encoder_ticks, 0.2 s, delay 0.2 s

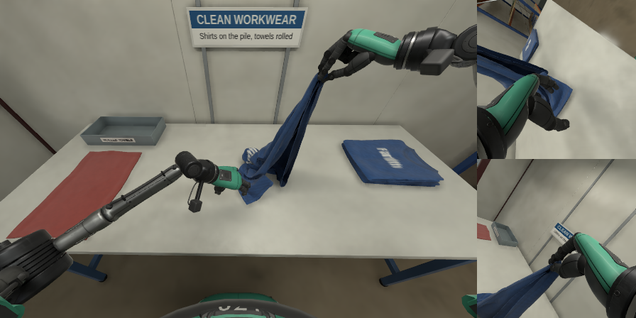R joints 43 58 -15 106 97 -51 -21, 540 -210 1264, 45 45 -77, 53 55 64, 0, tips 12 36 125, 23 44 124, 7 51 127, -10 43 56, -22 42 51. L joints 35 35 -52 105 59 -59 -44, 440 25 902, 28 1 -96, -5 100 0, 72, tips 15 -3 124, 24 -90 125, 6 -90 125, -10 -40 66, -21 -39 60. Torso joints 349. Base. Head 0 43. Camera 98 0 1409, 71 0 -71, 0 -100 0
2540,2711,1876,3257,3149,1471,1811,0,12,36,125,23,44,124,7,51,127,-10,43,56,-22,42,51,2445,2447,1455,3244,2715,1375,1552,72,15,-3,124,24,-90,125,6,-90,125,-10,-40,66,-21,-39,60,349,0,0,2048,2047,2537

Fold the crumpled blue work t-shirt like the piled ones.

2539,2711,1877,3258,3149,1472,1812,0,22,83,98,16,26,113,3,26,111,-10,43,56,-21,41,51,2398,2434,1409,3370,2495,1408,1638,72,15,-3,124,24,-90,125,6,-90,125,-10,-41,66,-21,-39,60,349,0,0,2048,2046,2537
